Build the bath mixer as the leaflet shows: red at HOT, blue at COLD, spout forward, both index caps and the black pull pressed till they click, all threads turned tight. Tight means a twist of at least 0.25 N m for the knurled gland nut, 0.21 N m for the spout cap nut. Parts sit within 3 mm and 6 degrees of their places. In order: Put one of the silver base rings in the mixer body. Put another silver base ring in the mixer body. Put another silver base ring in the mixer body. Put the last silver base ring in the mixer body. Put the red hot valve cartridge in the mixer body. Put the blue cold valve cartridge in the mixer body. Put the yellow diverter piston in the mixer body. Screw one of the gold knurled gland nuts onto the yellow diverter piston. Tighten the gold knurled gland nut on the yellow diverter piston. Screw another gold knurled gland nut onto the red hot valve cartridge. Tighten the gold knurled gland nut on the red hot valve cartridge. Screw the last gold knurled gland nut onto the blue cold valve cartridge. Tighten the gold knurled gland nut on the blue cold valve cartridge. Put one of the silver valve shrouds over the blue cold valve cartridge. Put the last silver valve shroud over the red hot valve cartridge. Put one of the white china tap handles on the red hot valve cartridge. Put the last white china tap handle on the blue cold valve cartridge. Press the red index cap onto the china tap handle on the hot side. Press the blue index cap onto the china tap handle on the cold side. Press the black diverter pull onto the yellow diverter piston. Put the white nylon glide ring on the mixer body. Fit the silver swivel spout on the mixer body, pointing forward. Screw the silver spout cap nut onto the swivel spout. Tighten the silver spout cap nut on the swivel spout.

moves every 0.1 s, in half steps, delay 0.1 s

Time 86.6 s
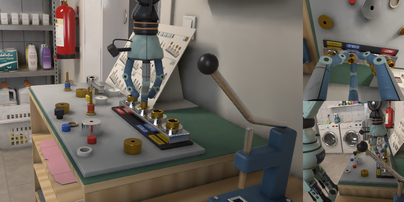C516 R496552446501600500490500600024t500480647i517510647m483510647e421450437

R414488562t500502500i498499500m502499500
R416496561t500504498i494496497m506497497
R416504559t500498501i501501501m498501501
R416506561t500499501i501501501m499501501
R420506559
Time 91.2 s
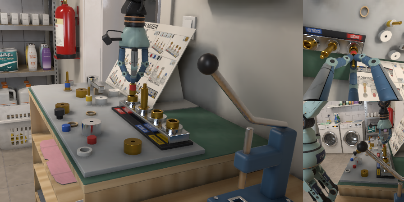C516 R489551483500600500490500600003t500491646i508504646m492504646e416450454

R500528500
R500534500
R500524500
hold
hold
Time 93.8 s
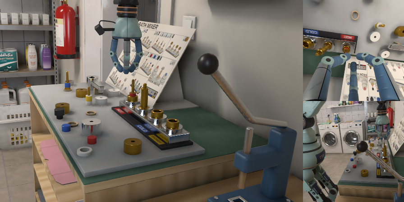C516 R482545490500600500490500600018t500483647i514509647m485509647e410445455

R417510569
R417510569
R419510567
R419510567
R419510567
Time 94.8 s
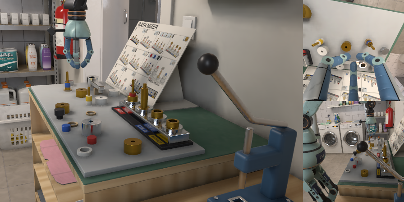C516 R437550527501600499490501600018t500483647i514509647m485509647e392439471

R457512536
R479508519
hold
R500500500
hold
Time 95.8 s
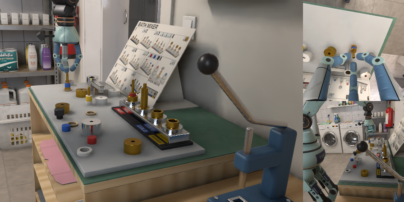C516 R427557535500600500490500600018t500483647i514509647m485509647e389441477

R500536500
R500530500t500505500i495497500m504497500
R498516500t500505500i495497500m505497500
Rt500505500i495497500m505498500
Rt500501500i499499500m505497500
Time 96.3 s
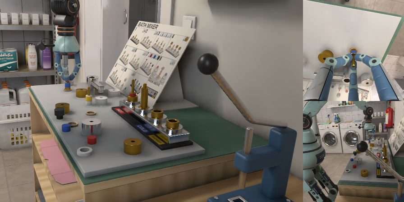C516 R427564535500600500490500600006t500489647i509506648m490505647e391445480

Rt500504498i495497497m504498497
R500502500t500508495i489493492m510494493
Rt500512493i484491489m514492490
Rt500510495i488493492m511493493
Rm512494493
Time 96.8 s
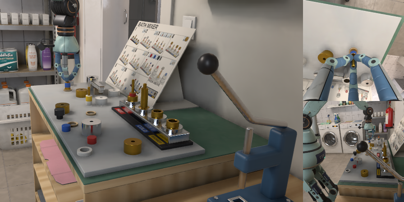C516 R427564535500600500490500600003t500491646i507505647m492505646e391445480

hold
Rt500510495i488492492m512493492
R502496498i487492492
R510476492m513492492
R519458479t500511494
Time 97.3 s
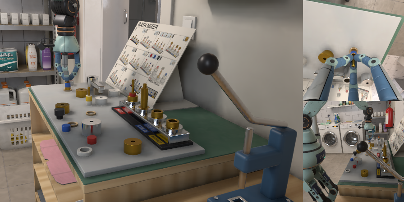C516 R427563535500600500490500600003t500491647i508505647m492505646e391445480

R540456456i486491491
R559466436t500512494m514492491
R571470427t500513493i484490489m516491490
R571472427
R573474425
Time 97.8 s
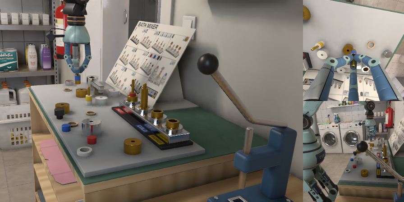C516 R441553520500600500490500600003t500491646i508505647m492505646e393439470

R573474423
R573474423
R571474425
R571474425
R573474423
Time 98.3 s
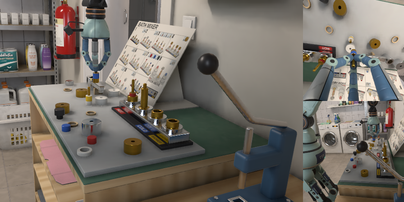C516 R460546499500600501490499600003t500491646i508505647m492505646e399437459

R573474425
R573476423
R571476425
R571474425
R571474425
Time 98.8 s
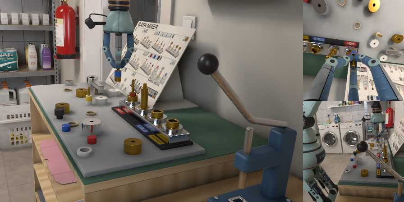C516 R480539478500600501490499600003t500491646i508505647m492505646e406439450

R569476425
R557484438
R546490452
R536506462
R535522465
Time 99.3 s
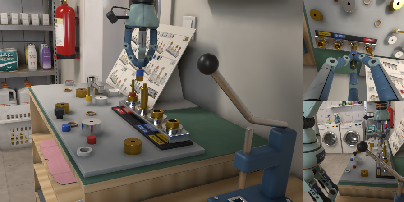C516 R496535461500600501490499600003t500491646i508505647m492505646e415444443

R542542458
R548556448
R542552454m515490490
R529538469
R513522483
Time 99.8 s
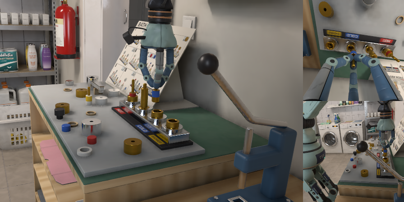C516 R506546450499600501490499600003t500491646i508505646m492505646e424455439

R504508496
hold
hold
R498506500
R496514500
R498520500
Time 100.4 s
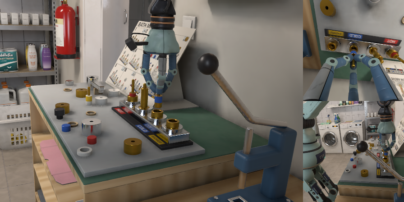C516 R507549448500600500490500600003t500491646i508505646m492504646e426457438

R500520500
R500528500
R500532500
R500522500
hold
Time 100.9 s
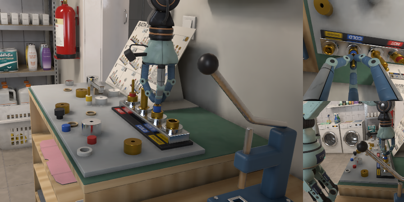C516 R507556448500600500490500600003t500491646i508505646m492504646e428460438

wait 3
Rt500507496i492495495m508495495
Rt500499500i499500500m501500500
Rt500498500i502501500m498501500
Rt500496500i504502500m496502500
hold
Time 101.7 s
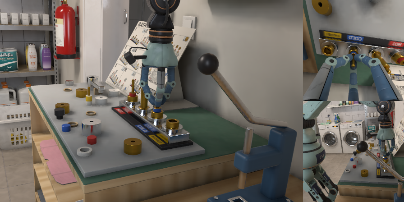C516 R507557448500600500490500600006t500489647i509506647m490505647e428460438

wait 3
Ri501500500
Rt500499500
hold
hold
R500474500
R498446502m500501500
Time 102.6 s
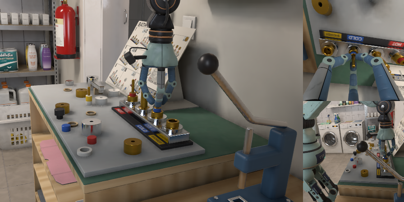C516 R507557448500600500490500600013t500485647i512507647m487507647e428460438

R488436508
R477448521t500498500i502501500m498502500
R456466540m498501500
R438484555
R429496563i501501500
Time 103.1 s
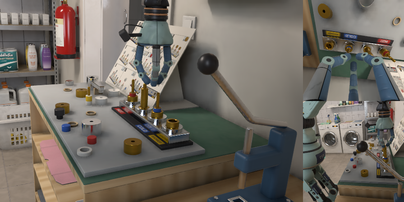C516 R502544453500600500490500600016t500484647i514508647m486508646e421451440

R427506565
R427514563
R428520561
R427524563
R427524563
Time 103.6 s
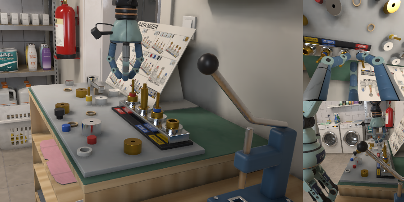C516 R482546470501600500490500600018t500483647i515509647m486508647e410441447

R428522561
R429522563
R430524561
R432522559
R446516548
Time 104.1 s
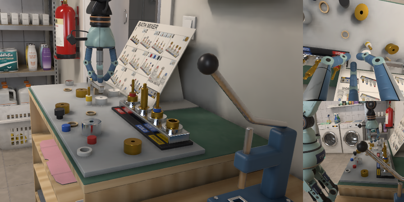C516 R463552488501600500490500600018t500483647i515509647m486508647e402437454

R461512532
R481506515
R494502504
hold
hold
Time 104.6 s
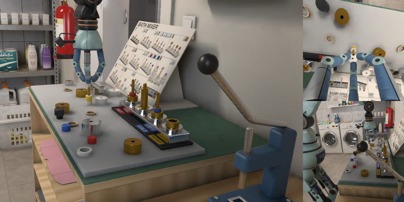C516 R454555495501600500490500600018t500483647i515509647m486508647e399436458

R500520500
R500538500t500505500i496497500m504498500
R500542500
R500536500t500505500i495497500m504497500
R500520500500500500500t500505500i495497500m504497500
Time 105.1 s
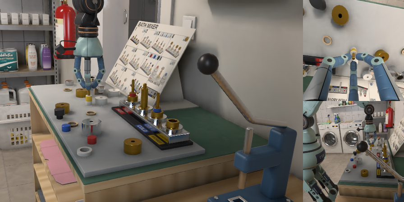C516 R454561495500600500490500600012t500487647i512507647m488507647e402439460

R500506500t500505500i495497500m504497500
Rt500501500i497499500m505497500
Rt500503498i495497497m505498497
Rt500508495i489494492m511494493
Rt500513492i483491488m515491488
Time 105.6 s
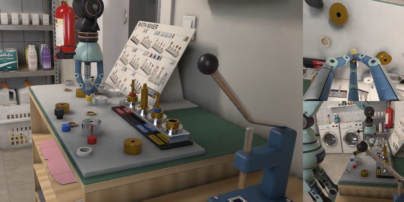C516 R454564495500600500490500600005t500489647i509505648m491505648e403440460

Rt500511494i486492491m513492491
hold
hold
R506476494m513493492
R515454485
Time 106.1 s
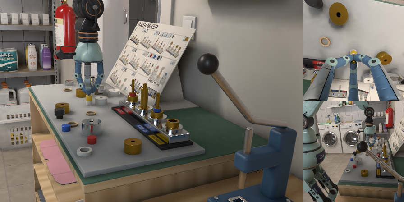C516 R454564495500600500490500600003t500491646i508504646m491505646e403441460

R537454464
R556462444
R567468433
R569468429
R569470431i486492491m514492491
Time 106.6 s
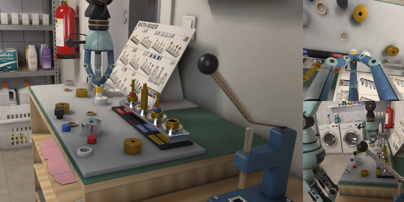C516 R465553484500600500490500600003t500491646i508504646m492505646e404438453

R569470431
R569470429t500511494i485491490
R569470431
R569470431t500512494i484491490m515491490
R569470429
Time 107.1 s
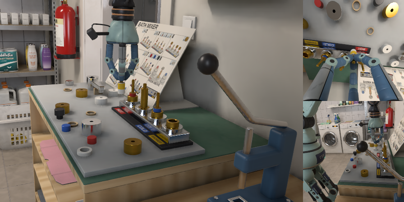C516 R484545465500600500490499600003t500491646i508504646m492505646e410440445

R567470431
R565472435
R556480446
R542490456
R537504464
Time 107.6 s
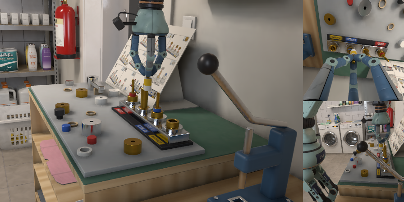C516 R501537447499600501490499600003t500491646i508504646m492505646e419448437

R535518465
R544536456
R552546448
R544546456
R529534471
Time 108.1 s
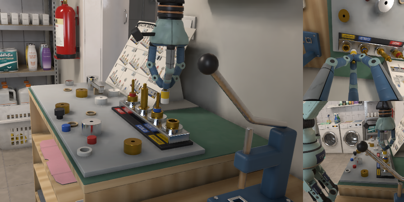C516 R511542437499600500490500600003t500491646i508504646m492505646e429460432

R513518487
R504506496
hold
hold
R500508500
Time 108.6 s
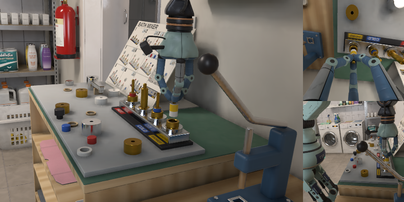C516 R516548431500600500490500600003t500491646i508504646m492505646e432466430

R500516498
R498520498
R500520500
R500528500
R500534500
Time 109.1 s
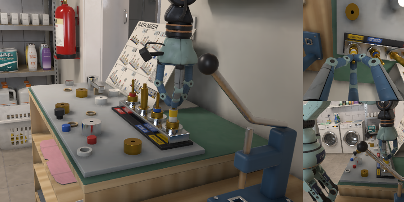C516 R516552431500600500490500600003t500491646i508504646m492505646e432467430

R500522500
R500508500
hold
hold
Rt500509495i488492493m512493493
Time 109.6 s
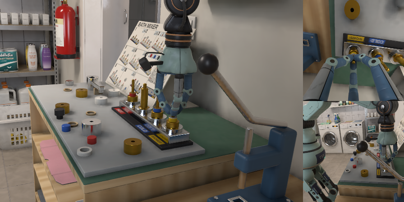C516 R516557431500600500490500600003t500491646i508504646m492505646e433469430

Rt500503499i496497498m504498498
Rt500499500i501501500m499501500
Rt500497500i503502500m497502500
Rt500496500m497502500
Ri502501500
Ri502501500
Rt500499500
Rt500499500
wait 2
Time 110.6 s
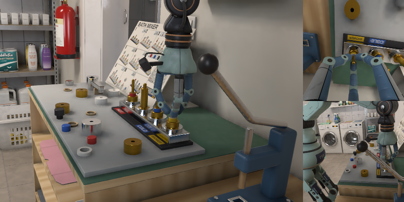C516 R516557431500600500490500600012t500486646i512507647m488507647e433469430

R500474500
R500448500
R496448496500496500500
R488464490500490500500t500494500i505503500m495503500
R475482481500480500500t500482500i516509500m484509500
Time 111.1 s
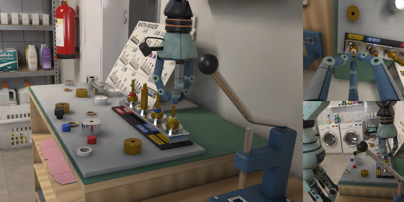C516 R516548430500600500488500599013t500485647i512507647m487507647e432465430

R465494471498470500500t500482500i516509500m484509500
R463504471498470500500
R467508475500472500500
R467524473500472502500
R461542468500466502500
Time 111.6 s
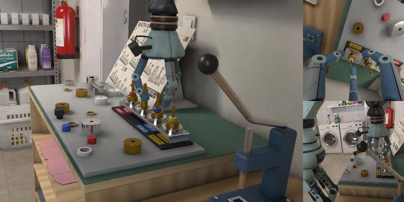C516 R507548424501600500463500593050t500467647i528516647m471516647e426455427

R452554462500460500500
R446560458500456500500
R457552466498464500500
R471540477498476500500
R486522489500488500500
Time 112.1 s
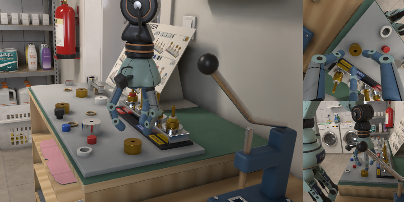C516 R495562414500600500434500575051t500467647i529516647m471517647e423451423

hold
hold
hold
R500514502
R500530504t500505500i496498500m504498500
R500534502
